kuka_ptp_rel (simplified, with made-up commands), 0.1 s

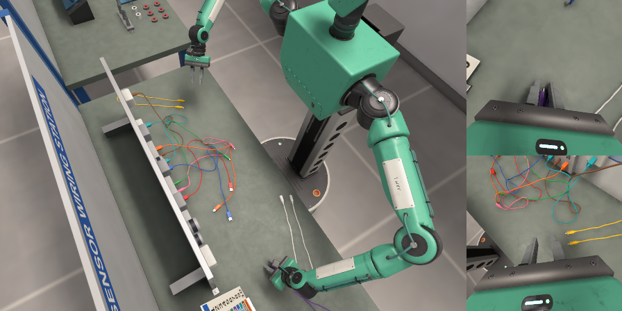R joints 62 98 -95 124 99 -31 -40, 401 -411 178, 35 46 -82, 79 -62 -1, 27. L joints 69 68 -115 82 142 -36 -100, 515 445 16, 18 -56 -81, -95 -30 0, 19. Torso joints 716. Base. Camera 753 498 1216, -26 -40 -88, -87 49 3

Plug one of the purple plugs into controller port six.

L: PTP_REL {A1 -0.35, A2 0.35, A3 0.38, A4 -0.34, A5 0.22, A6 -0.48, A7 -0.61}
